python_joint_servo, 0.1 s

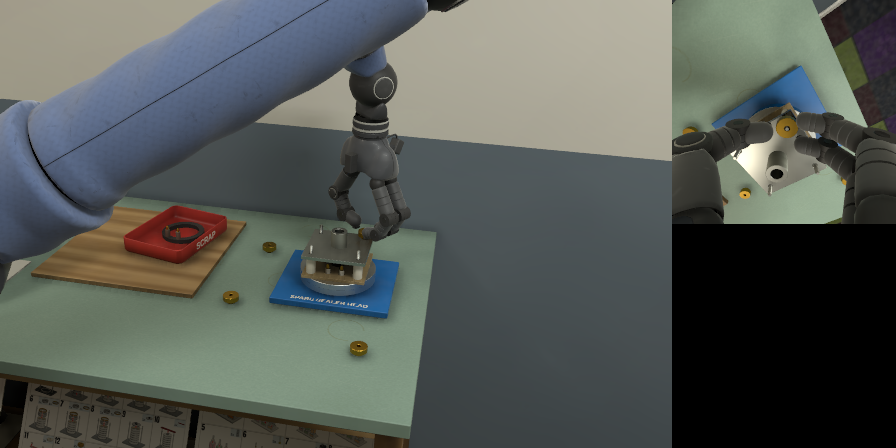R joints 12 123 -28 111 -65 25 -109, 455 -764 94, 0 0 -100, -83 -55 0, 24, tips 0 -24 157, 15 22 159, -15 23 159. Torso joints 494. Base. Camera -600 -509 620, 89 -17 -43, -17 -98 4
arm.servo_j([0.209, 2.145, -0.490, 1.936, -1.136, 0.433, -1.894])
arm.gripper.move(0.024)
arm.move_thumb(0.000, -0.024, 0.157)
arm.move_index(0.015, 0.022, 0.159)
arm.move_middle(-0.015, 0.023, 0.159)
torso.move(0.494)
base.move(0.000, 0.000, 0.000)

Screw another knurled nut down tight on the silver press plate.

arm.servo_j([0.212, 2.174, -0.468, 1.927, -1.154, 0.474, -1.903])
arm.gripper.move(0.028)
arm.move_thumb(0.000, -0.027, 0.158)
arm.move_index(0.015, 0.024, 0.160)
arm.move_middle(-0.015, 0.024, 0.159)
